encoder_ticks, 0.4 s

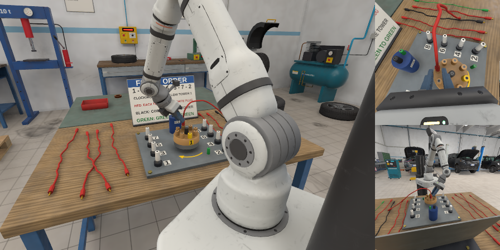R joints 17 33 114 -59 46 131, 494 -279 145, -12 -61 -79, -98 19 0, 22. Torso joints 527. Base. Camera -31 344 475, 56 -72 -40, -79 -61 0
2245,2425,3346,1378,2571,3539,22,527,0,0,2048

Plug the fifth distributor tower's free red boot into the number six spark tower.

2232,2370,3354,1443,2583,3314,22,527,0,0,2048
